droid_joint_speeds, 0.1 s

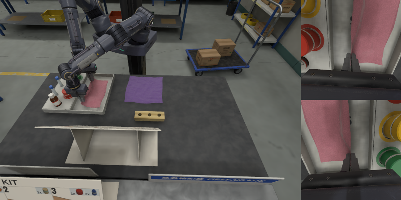R joints -28 63 -13 93 -13 33 13, 470 -27 44, 0 0 -100, 34 -94 0, 2. L joints -3 84 30 40 -54 71 -128, 647 37 45, 0 0 -100, -34 94 0, 2. Torso joints 583. Base. Camera 1019 638 747, -59 -24 -77, -38 92 1

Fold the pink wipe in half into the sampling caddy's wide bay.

[0.16, 0.06, -0.02, -0.01, -0.04, -0.11, -0.11, 0.95, -0.18, 0.30, 0.00, -0.51, 0.04, 0.10, -0.13, 0.95, 0.001, 0.000, 0.000, 0.00]
